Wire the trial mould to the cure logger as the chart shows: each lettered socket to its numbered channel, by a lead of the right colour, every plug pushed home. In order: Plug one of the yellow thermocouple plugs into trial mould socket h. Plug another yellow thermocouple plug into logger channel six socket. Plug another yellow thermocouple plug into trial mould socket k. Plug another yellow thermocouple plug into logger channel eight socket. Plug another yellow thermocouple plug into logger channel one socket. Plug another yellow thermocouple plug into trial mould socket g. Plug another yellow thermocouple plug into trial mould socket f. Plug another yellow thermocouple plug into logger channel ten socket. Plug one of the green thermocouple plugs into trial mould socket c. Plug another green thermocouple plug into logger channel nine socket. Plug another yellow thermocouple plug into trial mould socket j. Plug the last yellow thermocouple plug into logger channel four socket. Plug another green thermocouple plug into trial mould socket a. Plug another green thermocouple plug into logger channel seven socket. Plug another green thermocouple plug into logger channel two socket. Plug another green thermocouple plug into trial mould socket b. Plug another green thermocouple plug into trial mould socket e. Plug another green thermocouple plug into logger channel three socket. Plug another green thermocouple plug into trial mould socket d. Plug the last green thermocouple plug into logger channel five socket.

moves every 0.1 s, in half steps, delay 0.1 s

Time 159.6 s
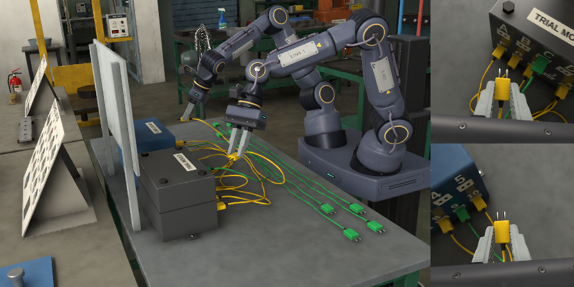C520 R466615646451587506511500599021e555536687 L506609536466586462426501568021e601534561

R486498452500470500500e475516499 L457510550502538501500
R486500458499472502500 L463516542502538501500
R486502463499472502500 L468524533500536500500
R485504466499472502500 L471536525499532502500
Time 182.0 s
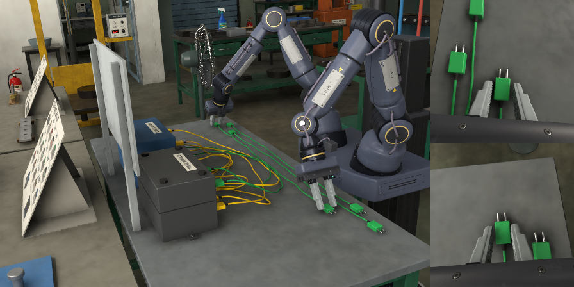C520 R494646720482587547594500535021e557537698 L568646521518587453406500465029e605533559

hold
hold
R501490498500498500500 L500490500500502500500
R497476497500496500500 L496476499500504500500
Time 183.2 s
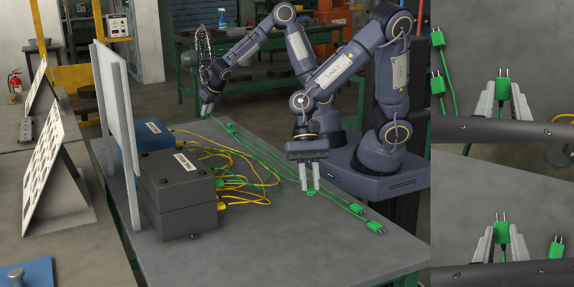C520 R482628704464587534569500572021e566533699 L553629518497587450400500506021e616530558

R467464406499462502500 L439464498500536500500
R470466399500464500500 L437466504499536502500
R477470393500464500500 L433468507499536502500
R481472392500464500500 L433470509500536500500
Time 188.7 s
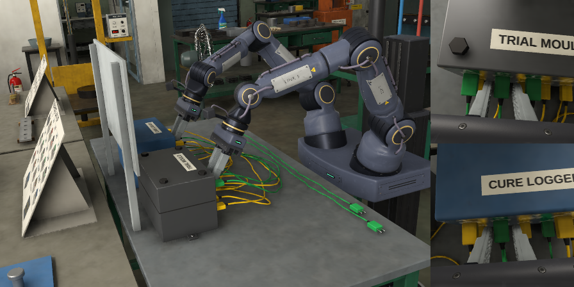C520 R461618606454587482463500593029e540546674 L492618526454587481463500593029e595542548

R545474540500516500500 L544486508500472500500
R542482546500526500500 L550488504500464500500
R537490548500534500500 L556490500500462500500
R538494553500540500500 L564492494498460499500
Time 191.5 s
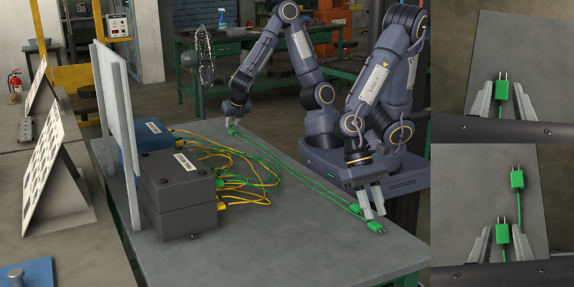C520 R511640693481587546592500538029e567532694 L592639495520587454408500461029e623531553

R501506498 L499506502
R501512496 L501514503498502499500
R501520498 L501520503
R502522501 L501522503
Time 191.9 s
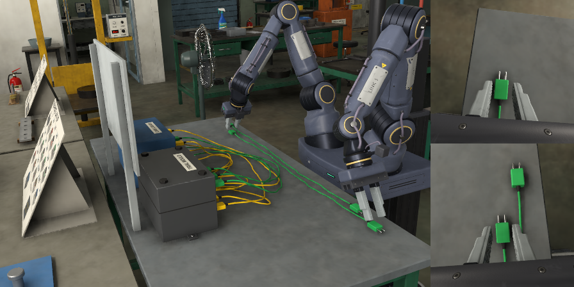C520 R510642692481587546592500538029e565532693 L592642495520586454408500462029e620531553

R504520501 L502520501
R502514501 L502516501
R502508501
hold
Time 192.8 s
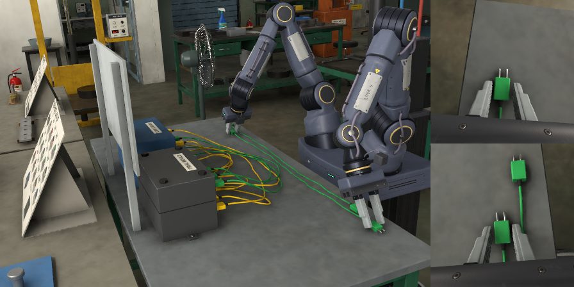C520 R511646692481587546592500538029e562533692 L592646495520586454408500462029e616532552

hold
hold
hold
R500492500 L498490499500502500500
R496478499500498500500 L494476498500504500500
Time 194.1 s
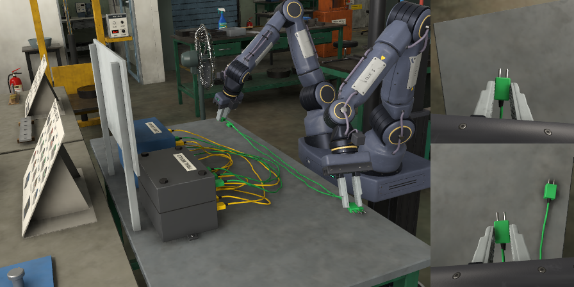C520 R497626682468587538575500566021e570531695 L573630497501586450400501500021e627530555

R453456439499466502500 L413466542500536500500
R457462432499466502500 L411468549500536500500
R459466427499468502500 L410472558502534501500
R463472424500468500500 L412476563502534501500
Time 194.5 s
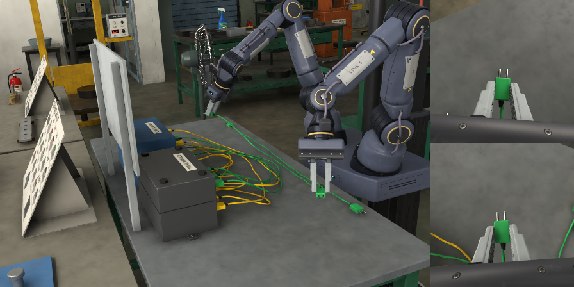C520 R488618670460587530560500580021e568531694 L557624505489586451403501523021e625530555

R465478424500468500500 L418478565500532500500
R470484422499466502500 L418480569499532502500
R473490424499466502500 L419482572499532502500
R475494424500468500500 L420484575500532500500
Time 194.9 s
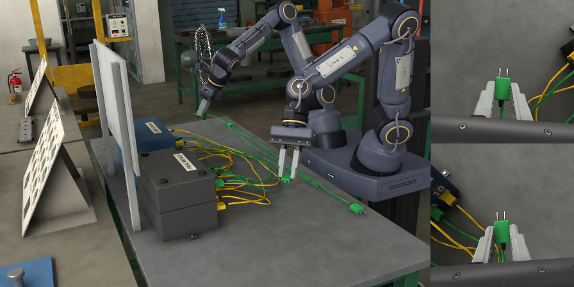C520 R481613654454587520539500592021e563532689 L538619518478587455411501545021e618530557

R478498429500468500500 L425486574500532500500
R479500432499468502500 L424488576502534501500
R481504437499468502500 L426490577502534501500
R482506440498468499500 L425492579502536501500
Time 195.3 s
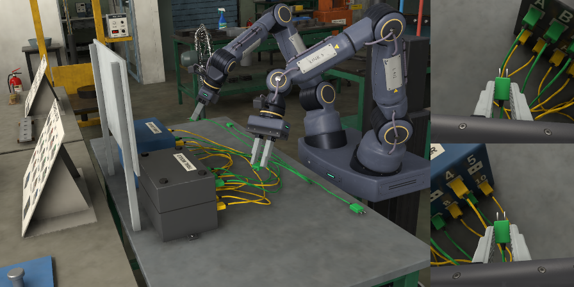C520 R475613638450586509516499599021e557534684 L521616534468587462424501565021e610531559

R480510445498466499500e466518494 L428494577499538502500
R479510454500468500500 L436498568499536502500
R477510459499468502500 L439500560502536501500
R476512463499466502500 L441500553502536501500
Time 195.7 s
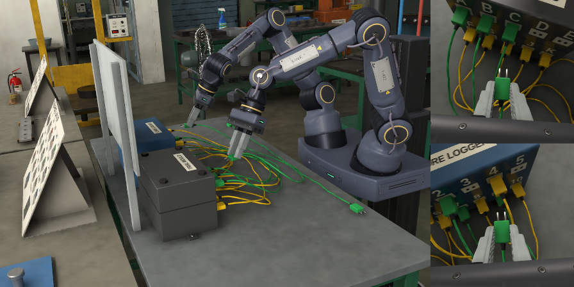C520 R471615626450587496492500600021e551538682 L505615550459587472444501583021e602533561

R476512472500468500500 L441504544499530502500
R477510476500470500500 L432510534499518502500
R475508482500478500500 L432514521
R475508486500488500500 L445514503500502500500
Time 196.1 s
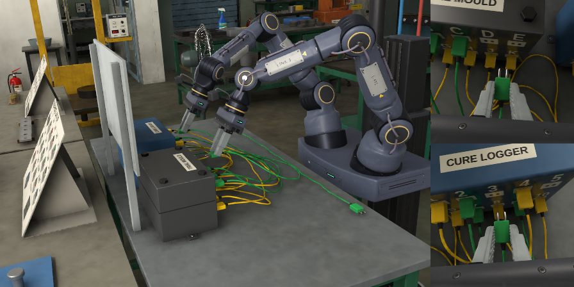C520 R465618620452587485469500595021e545542682 L492617559454587481463500593021e591538561

R482506491 L466508494
R491502495 L488502493
R501498498499500502500
hold
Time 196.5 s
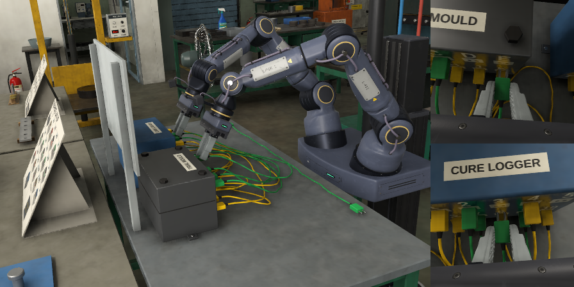C520 R461620617453587482464500593021e541544681 L483619559454587482464500593021e584543562

hold
hold
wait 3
R498498499498498499500 L499498497
R494496498 L495498496
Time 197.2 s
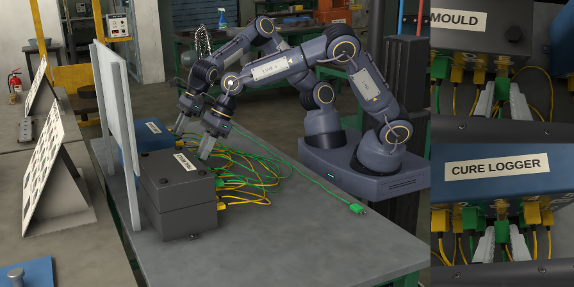C520 R461620617453586482464500593021e541545681 L483619559454587481464500593021e584543562

R491496496 L493500495
R491496495 L491498495
R489498494 L489498496
R489498494 L489498496
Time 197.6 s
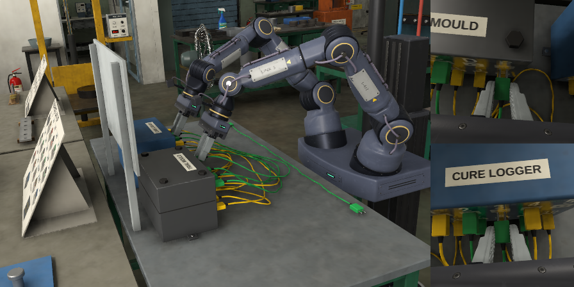C520 R459619617454587481463501593021e540545681 L481619558454587481464500593021e583544562

R493498497
L497498497
hold
hold
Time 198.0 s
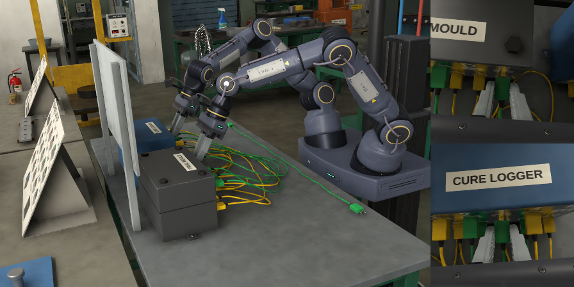C520 R458619616454587481463500593021e539547680 L480619558454587482464500593021e582545561

R491498496 L491498495
R483498494 L484498492
R479498492 L478498490
R478498490 L478500490
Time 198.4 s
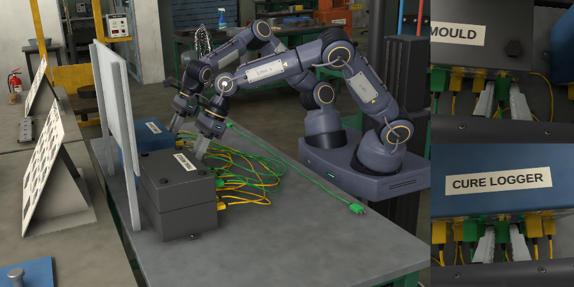C520 R456619616455587482463500593021e537548678 L479619558455588482464501593021e580546561

R479500492 L480500490
L489500494500500504500
R494498498 L497498497
R502498501 L504498500
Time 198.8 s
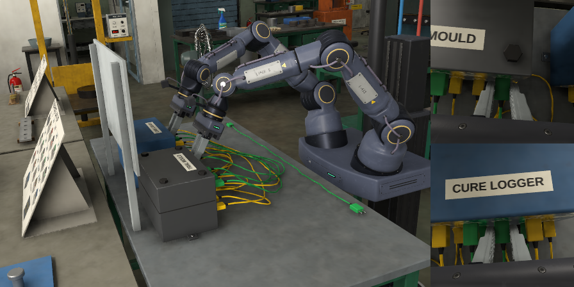C520 R455619615455587482463500593021e537549678 L478619557455587482464500593021e579547561

R504498501 L506498500
R504498501
L504498500
hold
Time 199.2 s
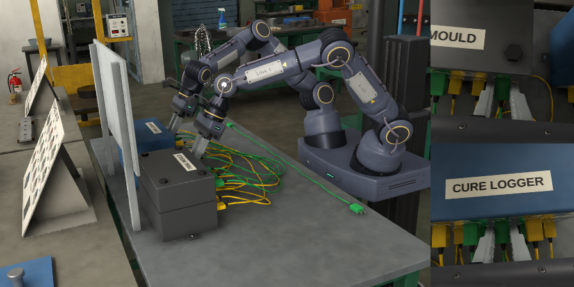C520 R455619615454587481463500593021e538547679 L478619557453587482464500593021e580546561

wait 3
R506496502
hold
hold
R506496500500500500510 L504498500500500500510
R506496500500500500508 L504498500500500500508
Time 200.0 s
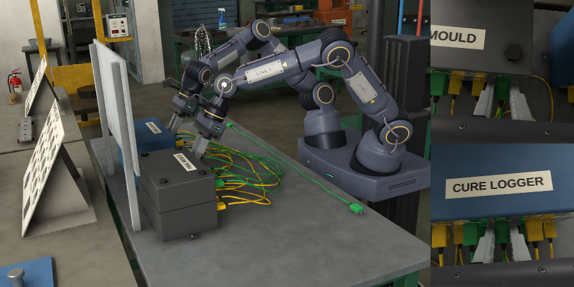C520 R455619615453586481463501593021e538547679 L478619557453586482464500593021e581546561

hold
hold
hold
hold
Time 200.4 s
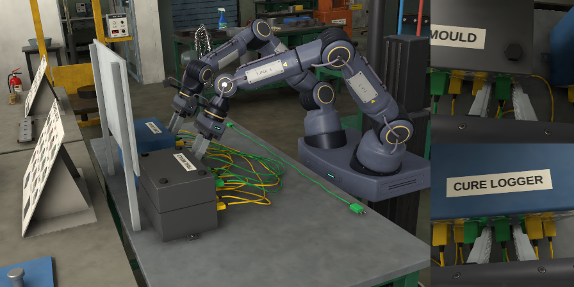C520 R456619615453586481463501593029e538547679 L478619557453586482464500593029e581545561

R509494504 L511496504
R522482510 L528490511
R536472522500504500500 L549482512500498500500
R544470536500510500500 L567478508500494500500
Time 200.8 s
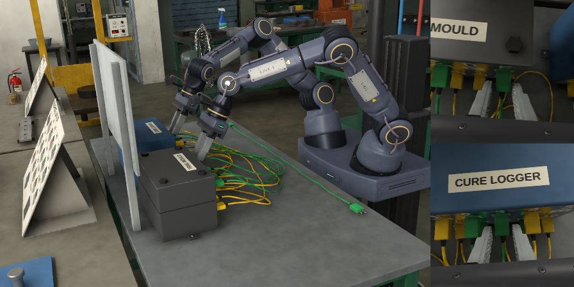C520 R460616618453586481464501593029e542544681 L483617559453587482463500593029e585542562

R543476544500520500500 L574482502500484500500e551468502
R538484547500528500500 L569490494500472500500
R534492551501534498500 L563496487501464498500
R536496558501538498500 L568498483501462498500
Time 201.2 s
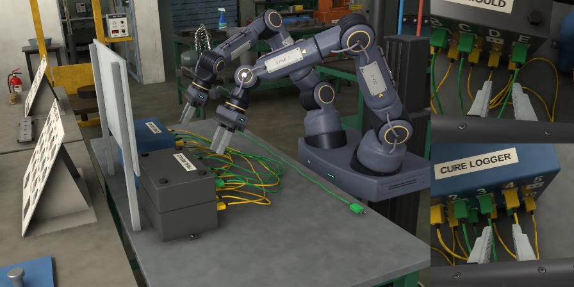C520 R468613628451586490482501598029e551538685 L498615558457587474447500585029e595536564

R539500566500538500500 L574500479500462500500
R542502576502538501500 L580502475500462500500
R543504583502538501500 L586504471498462499500
R545508590501538498500 L593508465498462499500
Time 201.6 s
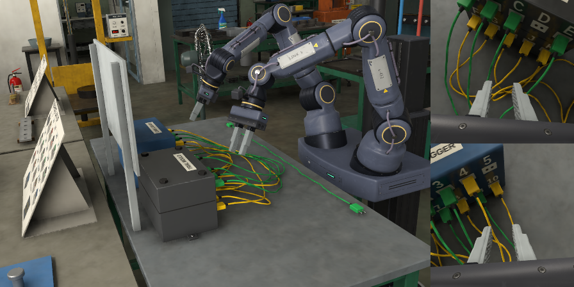C520 R476613643450586505510500599029e560533689 L514616553466587463426500567029e605531566

R546512592501536498500 L596510462500462500500
R547516597500536500500 L599512459501462498500
R546518599500534500500 L602514457501462498500
R547520601500534500500 L602518456500464500500
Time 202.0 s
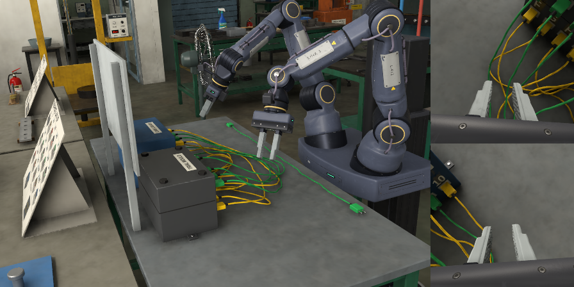C520 R485616661452586516533501595029e568531694 L532618545476587456412500547029e613529564

R547522601501536498500 L606520452500462500500
R545524596501534498500 L601522455500464500500
R545528601503534499500 L601524453501464498500
R545528601502534501500 L602528451501464498500
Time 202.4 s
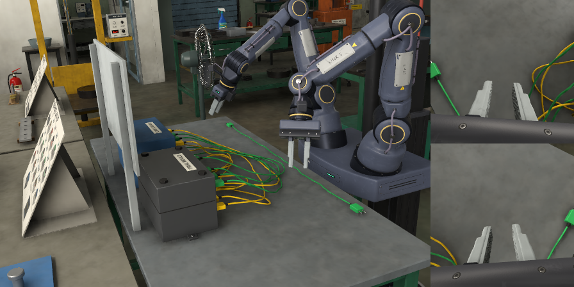C520 R495622685459587529558500581029e578530701 L557624534490587451402499519029e627528560

R543530595500534500500 L597528453500464500500
R542534593500536500500 L592532456498462499500
R541538590500538500500 L587534458498460499500
R537540583500538500500 L578534463501462498500
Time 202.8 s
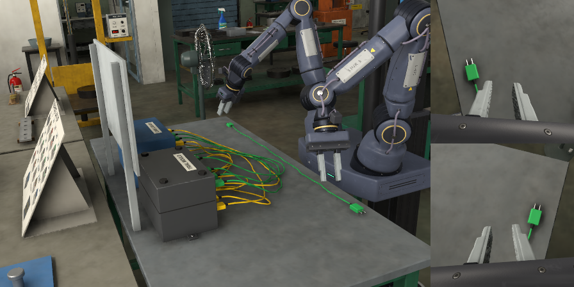C520 R503628703467587537575500566029e581530702 L574629525502587450400500495029e632529558

R532538568500536500500 L566534472500462500500
R526536550501534498500 L551534479500464500500
R519532535501530498500 L533532487500470500500
R510524519502524501500 L518524492500476500500
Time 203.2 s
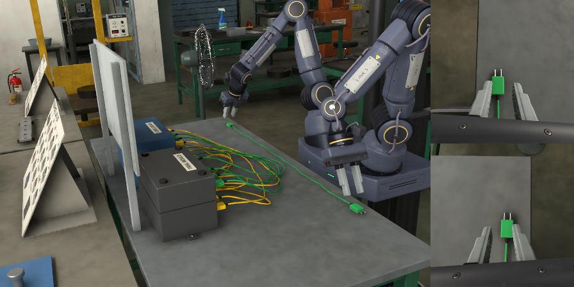C520 R509638716479587545590500543029e575531701 L587638520517587453406500466029e629529557

R506514507502514501500 L510514497500484500500
R504504501500506500500
hold
R502498501
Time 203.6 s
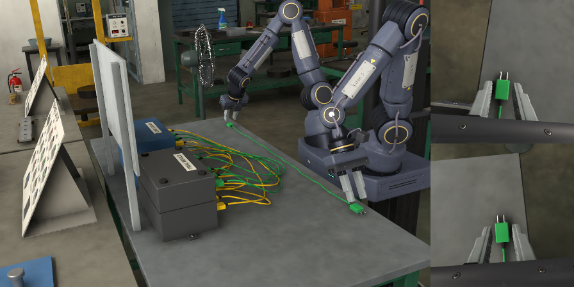C520 R510639717482587546593500536029e573531701 L588640519520587455409500459029e625529557

hold
hold
hold
R499500497
hold
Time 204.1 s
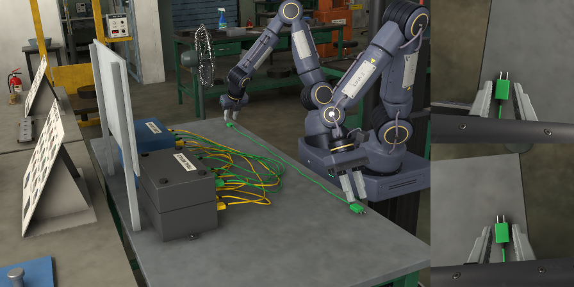C520 R510640717482587546593500537029e573531701 L588640519520587455408500460029e625529557

hold
hold
R503504503 L502506501498504499500
R503512503 L500514500498508499500
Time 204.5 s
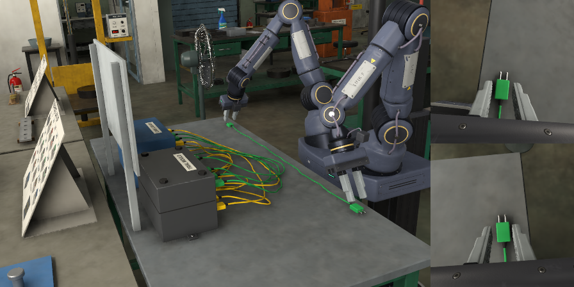C520 R509640717482587546593500537029e572532700 L588640519520587454408500460029e625529558

R504520501 L502520501
R503522499 L502522501
R502520501 L502520501
R502514501 L502514501
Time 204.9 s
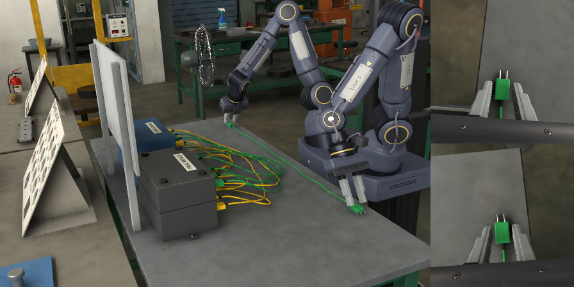C520 R509643717482587546593500537029e569532700 L588644519519586453407500463029e621529558

R504508501 L502508501
hold
hold
hold
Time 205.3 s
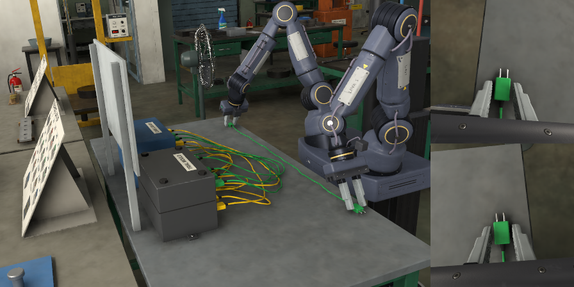C520 R509646717482587546593500537029e567533699 L588646519519586453407500463029e618530558

R501498498499500502471 L502498501500500500471
hold
R502498501
hold
hold
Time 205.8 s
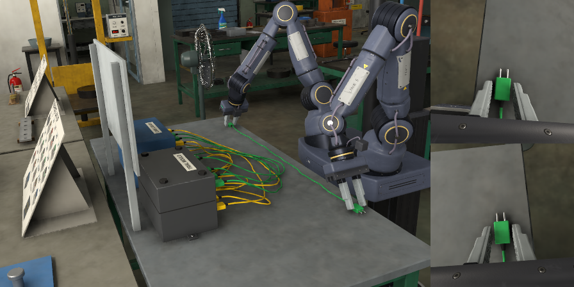C520 R509646717481587546593500537026e567533699 L588646519519586453407500463022e618530558

hold
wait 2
R499490497500498500500 L498492499500502500500
R495476496500496500500 L494476498500504500500
R486464492500490500500 L485460494500512500500
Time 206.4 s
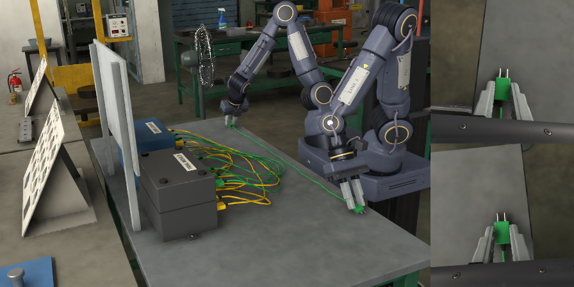C520 R509644717481587546593500537021e569532700 L587645519519586453407500464021e621529558

R475458486500480500500 L473454492500522500500
R458454475500470500500 L458450493500532500500
R447450465502466501500 L443444493500536500500
R441452454502466501500 L433444496500538500500
